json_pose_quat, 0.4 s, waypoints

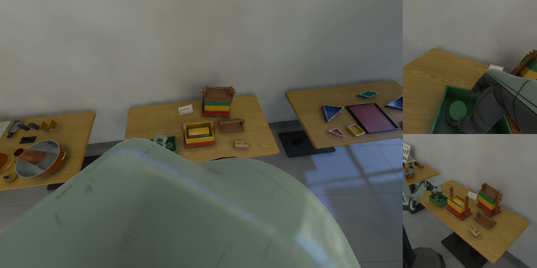R 142 526 838, -13 24 -96, 82 58 4, 38, tips 19 17 149, 20 95 150, 8 52 88, -14 48 79. Head 43 63. Camera 77 44 1728, 34 31 -89, 68 -73 0
{"arm": {"position": [0.142, 0.526, 0.838], "rotation": [0.113, -0.452, -0.881, -0.079], "gripper": 0.038, "thumb": [0.019, 0.017, 0.149], "index": [0.020, 0.095, 0.150], "middle": [0.008, 0.052, 0.088], "ring": [-0.014, 0.048, 0.079]}, "head": [0.749, 1.091]}

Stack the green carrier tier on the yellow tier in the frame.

{"arm": {"position": [0.162, 0.513, 0.842], "rotation": [0.003, -0.322, -0.947, 0.000], "middle": [0.008, 0.052, 0.089]}}
